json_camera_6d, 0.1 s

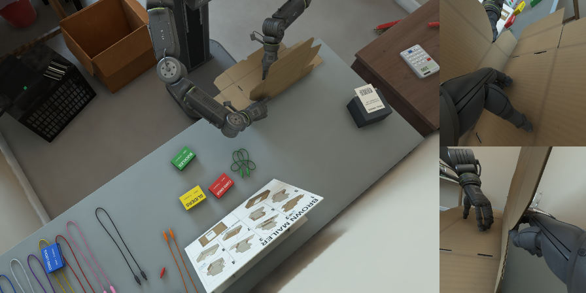R 155 -165 1237, 17 -24 95, 89 -37 -25, 0, tips 28 66 79, 24 92 102, 5 34 53, -8 31 50, -18 31 46. L 191 -307 1328, -1 38 92, 4 -92 38, 81, tips 14 10 103, 18 -89 104, 4 -88 106, -10 -90 102, -24 -88 85. Base. Camera 1939, 1 -33 -94
{"right": {"position": [0.155, -0.165, 1.237], "rotation": [-0.419, -0.895, -0.155, 0.892, -0.374, -0.254], "gripper": 0.000, "thumb": [0.028, 0.066, 0.079], "index": [0.024, 0.092, 0.102], "middle": [0.005, 0.034, 0.053], "ring": [-0.008, 0.031, 0.050], "little": [-0.018, 0.031, 0.046]}, "left": {"position": [0.191, -0.307, 1.328], "rotation": [-0.999, -0.039, 0.004, 0.038, -0.923, 0.383], "gripper": 0.081, "thumb": [0.014, 0.010, 0.103], "index": [0.018, -0.089, 0.104], "middle": [0.004, -0.088, 0.106], "ring": [-0.010, -0.090, 0.102], "little": [-0.024, -0.088, 0.085]}, "base": [0.000, 0.000, 0.000]}

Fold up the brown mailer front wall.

{"right": {"position": [0.144, -0.174, 1.243], "rotation": [-0.462, -0.887, -0.011, 0.876, -0.454, -0.162], "gripper": 0.000, "thumb": [0.029, 0.065, 0.079], "index": [0.024, 0.092, 0.101], "middle": [0.005, 0.034, 0.054], "ring": [-0.008, 0.031, 0.049], "little": [-0.018, 0.031, 0.046]}, "left": {"position": [0.192, -0.306, 1.334], "rotation": [-0.999, -0.040, 0.002, 0.038, -0.929, 0.367], "gripper": 0.080, "thumb": [0.011, 0.012, 0.103], "index": [0.018, -0.089, 0.105], "middle": [0.004, -0.088, 0.107], "ring": [-0.010, -0.090, 0.102], "little": [-0.024, -0.088, 0.086]}, "base": [0.000, 0.000, 0.000]}
